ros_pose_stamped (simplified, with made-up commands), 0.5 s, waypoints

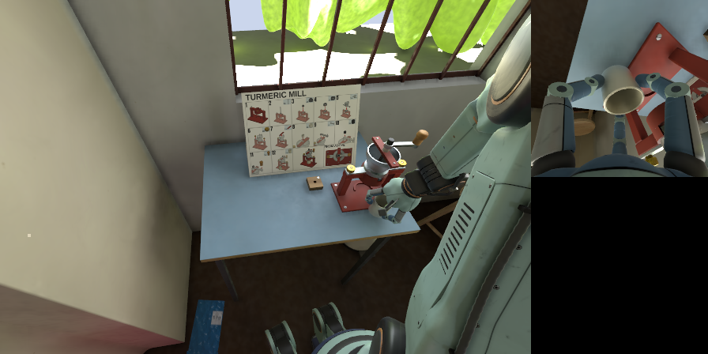R 288 -298 64, 27 -5 -96, 94 -22 27, 51, tips 0 -32 147, 29 17 146, -30 18 147. Base. Camera 49 183 676, 60 -23 -77, -35 -94 0
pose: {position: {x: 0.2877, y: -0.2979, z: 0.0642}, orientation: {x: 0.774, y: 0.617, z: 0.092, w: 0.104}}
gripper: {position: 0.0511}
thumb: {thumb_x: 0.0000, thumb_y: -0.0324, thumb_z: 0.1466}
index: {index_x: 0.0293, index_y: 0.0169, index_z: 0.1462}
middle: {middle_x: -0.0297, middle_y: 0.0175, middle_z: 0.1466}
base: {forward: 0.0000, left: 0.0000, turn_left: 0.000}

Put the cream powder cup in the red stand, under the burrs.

pose: {position: {x: 0.3173, y: -0.3050, z: 0.0582}, orientation: {x: 0.773, y: 0.618, z: 0.093, w: 0.105}}
gripper: {position: 0.0365}
thumb: {thumb_x: 0.0000, thumb_y: -0.0227, thumb_z: 0.1437}
index: {index_x: 0.0175, index_y: 0.0116, index_z: 0.1422}
middle: {middle_x: -0.0171, middle_y: 0.0100, middle_z: 0.1426}
base: {forward: 0.0001, left: 0.0000, turn_left: 0.000}
